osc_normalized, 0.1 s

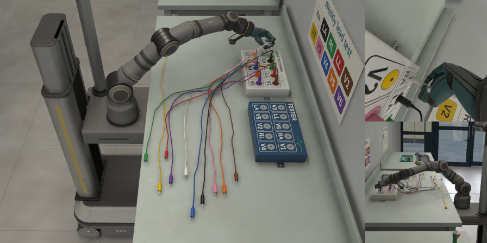R 690 193 933, 60 -63 -49, 71 70 -2, 0, tips 14 31 90, 15 48 91, 6 37 62. Base. Camera 332 -1189 1917, -1 69 -72, 100 1 -1

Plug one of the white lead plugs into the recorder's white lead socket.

[-0.001, -0.004, -0.013, 0.000, 0.000, 0.000, 1.00, 0.006, 0.028, -0.017, 0.007, -0.025, -0.017, 0.000, -0.001, -0.010, 0.000, 0.000, 0.000]
